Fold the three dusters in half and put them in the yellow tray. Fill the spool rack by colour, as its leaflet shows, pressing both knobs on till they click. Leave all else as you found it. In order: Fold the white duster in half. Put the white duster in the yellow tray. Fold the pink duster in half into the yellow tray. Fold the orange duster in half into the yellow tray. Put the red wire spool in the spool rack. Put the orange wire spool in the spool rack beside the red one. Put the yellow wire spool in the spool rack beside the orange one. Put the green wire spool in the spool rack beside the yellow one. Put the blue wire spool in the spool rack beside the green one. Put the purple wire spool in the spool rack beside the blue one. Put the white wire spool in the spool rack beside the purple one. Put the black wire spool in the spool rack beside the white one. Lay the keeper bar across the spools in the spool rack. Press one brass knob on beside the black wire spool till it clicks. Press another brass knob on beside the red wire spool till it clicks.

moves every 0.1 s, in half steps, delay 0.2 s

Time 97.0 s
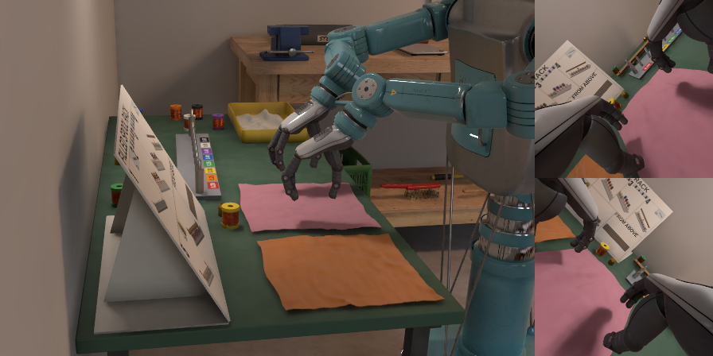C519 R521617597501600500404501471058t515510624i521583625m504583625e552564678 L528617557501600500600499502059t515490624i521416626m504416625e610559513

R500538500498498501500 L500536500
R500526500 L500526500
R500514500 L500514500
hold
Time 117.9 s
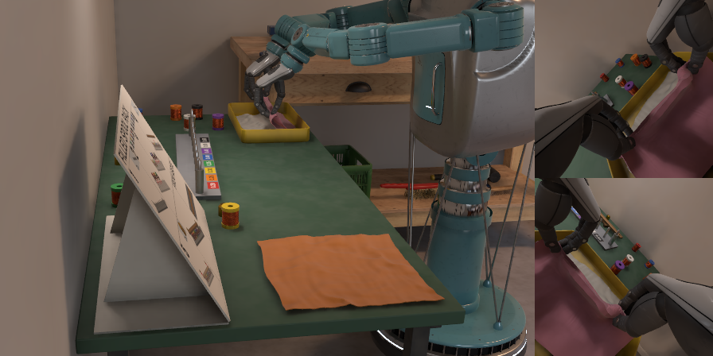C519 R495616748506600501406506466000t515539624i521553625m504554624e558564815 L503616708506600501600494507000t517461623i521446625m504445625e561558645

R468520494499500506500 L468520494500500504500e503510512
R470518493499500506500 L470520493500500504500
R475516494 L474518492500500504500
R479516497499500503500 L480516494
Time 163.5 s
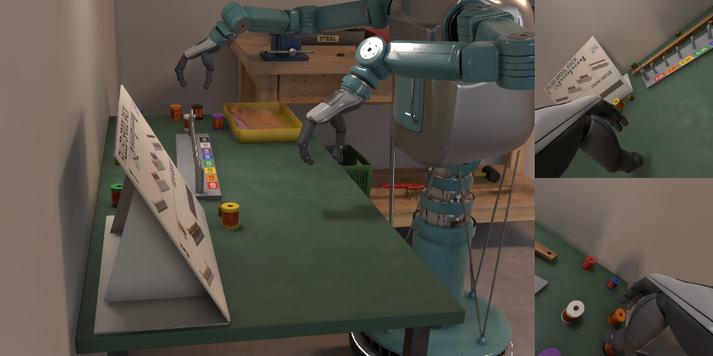C519 R447602730494600501401494509051t515514624i521580625m504580625e528562778 L530604576500600500589500546051t515486624i521420625m504420625e614548548

B541536500
B536532500
L501498502 B529526500
B521518500
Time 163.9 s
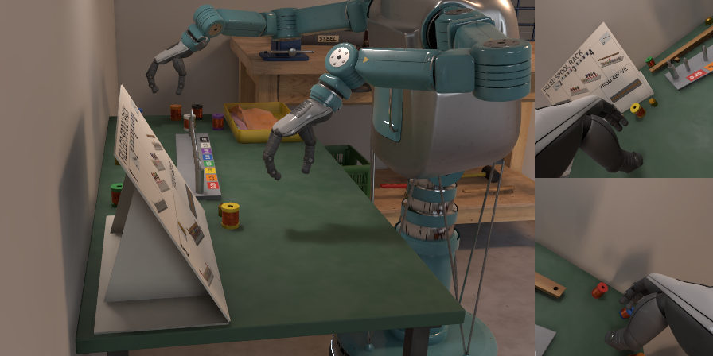C519 R430602708494600501401494509051t515514624i521580625m504580625e512562756 L514604554500600500589500546051t515486624i521420625m504420625e598548526

B512510500
hold
hold
hold
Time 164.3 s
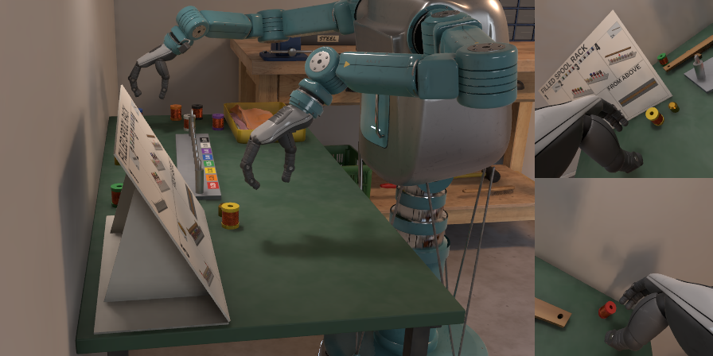C519 R422602698494600501401494509051t515514624i521580625m504580625e504561746 L506604544500600500589500546051t515486624i521420625m504420625e590548516

hold
hold
hold
hold
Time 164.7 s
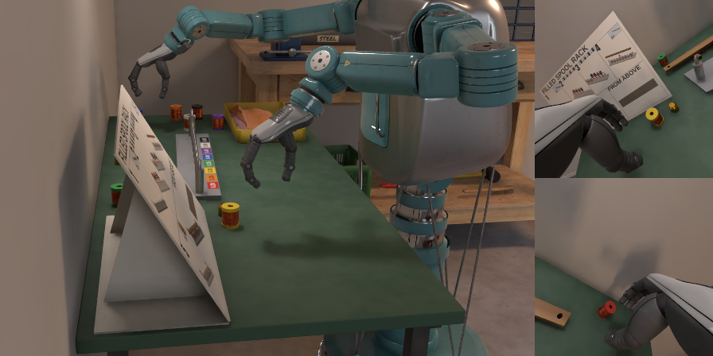C519 R423602698494600501401494509051t515514624i521580625m504580625e504561746 L507604544500600500589500546051t515486624i521420625m504420625e591548516

R494504501
R487510501
R479514501
R473518502
R469522503
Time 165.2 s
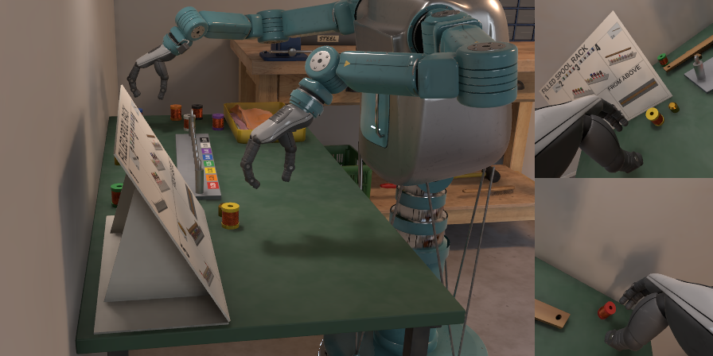C519 R421603698494600501401494509051t515514624i521580625m504580625e503562745 L507604544500600500589500546051t515486624i521420625m504420625e591548516

R466524502
R464526503501502502500
R464526503
R469530503
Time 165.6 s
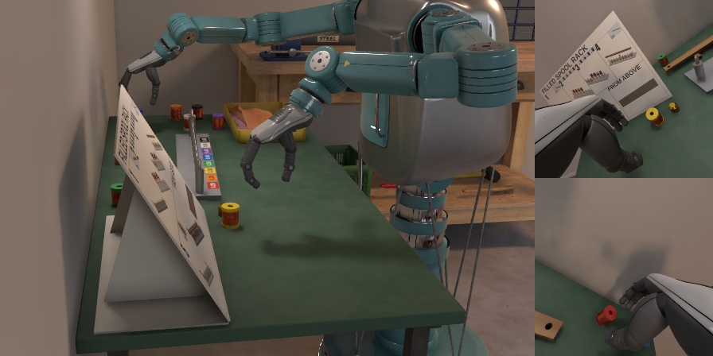C519 R415607699494600501401494509051t515514624i521580625m504580625e501563740 L507604544500600500589500546051t515486624i521420625m504420625e591548516

R473534502
R482540502
R491542501
R497538499
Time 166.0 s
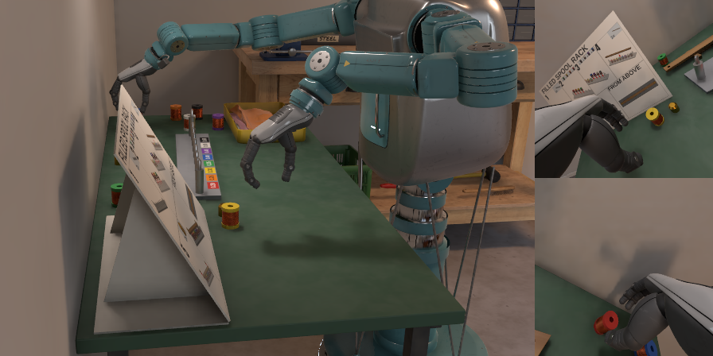C519 R408613699494600501401494510051t515514624i521580625m504580625e499565734 L507604544500600500589500546051t515486624i521420625m504420625e591548516

R500530500
R500524500
R500518500
hold
